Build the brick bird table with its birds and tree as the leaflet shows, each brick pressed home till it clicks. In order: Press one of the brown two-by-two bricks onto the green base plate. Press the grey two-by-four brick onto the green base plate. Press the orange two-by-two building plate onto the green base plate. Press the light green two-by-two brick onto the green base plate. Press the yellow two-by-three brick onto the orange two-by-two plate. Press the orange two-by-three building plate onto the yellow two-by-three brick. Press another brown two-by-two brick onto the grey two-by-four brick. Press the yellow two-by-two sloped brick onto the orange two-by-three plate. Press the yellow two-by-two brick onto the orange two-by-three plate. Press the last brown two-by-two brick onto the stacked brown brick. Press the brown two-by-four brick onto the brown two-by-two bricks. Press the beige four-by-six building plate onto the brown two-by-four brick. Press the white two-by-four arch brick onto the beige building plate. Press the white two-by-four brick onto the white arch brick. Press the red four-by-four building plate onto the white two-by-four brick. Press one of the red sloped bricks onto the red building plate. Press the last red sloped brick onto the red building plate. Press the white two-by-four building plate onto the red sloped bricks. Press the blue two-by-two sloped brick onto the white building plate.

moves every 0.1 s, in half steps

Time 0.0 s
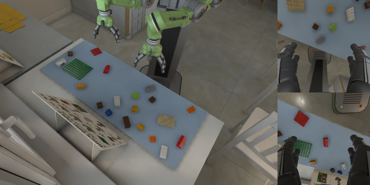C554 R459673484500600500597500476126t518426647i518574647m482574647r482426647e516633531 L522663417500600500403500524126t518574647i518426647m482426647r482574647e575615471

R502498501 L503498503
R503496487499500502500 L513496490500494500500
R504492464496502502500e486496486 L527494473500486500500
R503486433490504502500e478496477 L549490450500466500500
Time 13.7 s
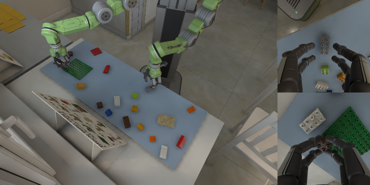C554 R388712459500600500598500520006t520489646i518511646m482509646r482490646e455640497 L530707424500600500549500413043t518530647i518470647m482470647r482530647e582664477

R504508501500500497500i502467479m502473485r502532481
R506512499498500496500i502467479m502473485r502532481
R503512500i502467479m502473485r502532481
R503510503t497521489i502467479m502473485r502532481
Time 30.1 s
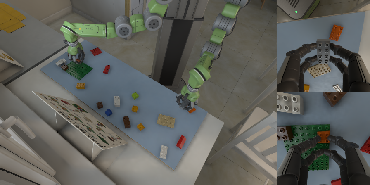C554 R408717474499600504555497583015t518486646i518517647m482505643r482495643e484652482 L576707387500600500571500429024t519519646i518478646m482479646r482520646e611664452

R503520503
Ri500462478m500476485r500524485
hold
R503518503t500524487
R503510503
R503502503
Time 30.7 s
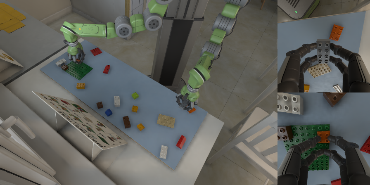C554 R408717474499600504555497583015t518486646i518517647m482505643r482495642e484652482 L575707387500600500571500429024t519519646i518478646m482479646r482520646e611665452

R503500503t500518491i500470485m500484491r500516491
R503498503t500505498i500487495m500500499r500500499
Rt500496500i500500499m500512503r500488503
Rt500495501i500501500m500513504r500487504
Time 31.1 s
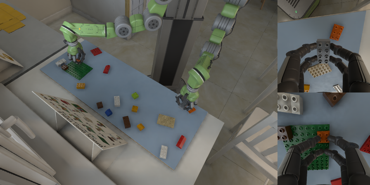C554 R408717474500600504555497584015t519485646i518517647m482510644r482490644e485652482 L575707387500600500571500429024t519519646i518478646m482479646r482520646e611665452

Rt500495501i500502500
R502496501t500495501i500502500
R502490501
R502480501t500499500
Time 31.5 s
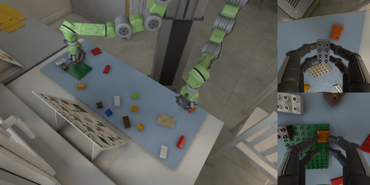C554 R408716474500600504555497584023t519480647i518519647m482518647r482482647e485652482 L575707387500600500571500429024t519519646i518478646m482479646r482520646e611665452

R503466503t500501500
R508456499t500498500i500503500m500504500r500497500
R531460481500498500500t500496500i500505500m500506500r500494500
R560470459498494499500r500495500
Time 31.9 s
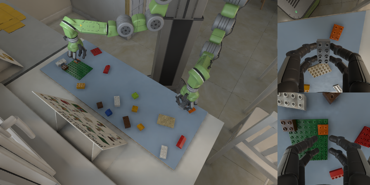C554 R412708471500600504554497584028t519477647i518522647m482522647r482478647e487650482 L575707387500600500571500429024t519519646i518478646m482479646r482520646e611665452

R585476441498492499500
R603478429498488499500
R611484425498486499500
R611486425498484499500
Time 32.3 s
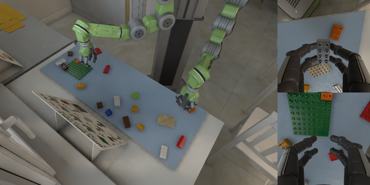C554 R434704457498600502546499589031t519476647i518524647m482524647r482476647e505653480 L575707387500600500571500429024t519519646i518478646m482479646r482520646e611664452

R609490427500484497500
R608492426498484496500
R609494424498482496500
R612496424497482497500
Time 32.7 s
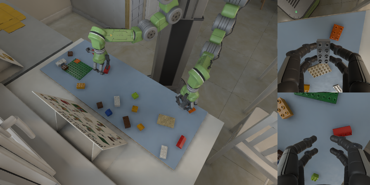C554 R456702441499600502535499594031t519476647i518524647m482524647r482476647e520654480 L575707387500600500571500429024t519519646i518478646m482479646r482520646e611664452

R612498424497482497500
R612500424497482497500
R611502425498484496500 Li501545471m501544473r501459477
R611506425498486496500
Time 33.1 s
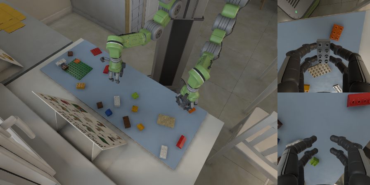C554 R480702425499600501523499597031t519476647i518524647m482524647r482476647e528656482 L575707387500600500571500429024t519519646i518479646m482479646r482520646e611664452

R611508425497486497500
R609512427498488499500
R593514437498492499500
R573514452
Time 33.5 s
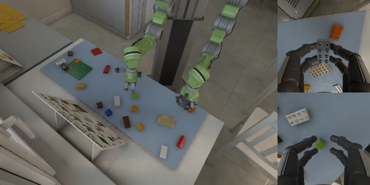C554 R500705411499600501516500599031t519476647i518524647m482524647r482476647e531658481 L575707387500600500571500429024t519519646i518479646m482479646r482520646e611664452

R548510470
R527508483
R514504493
hold
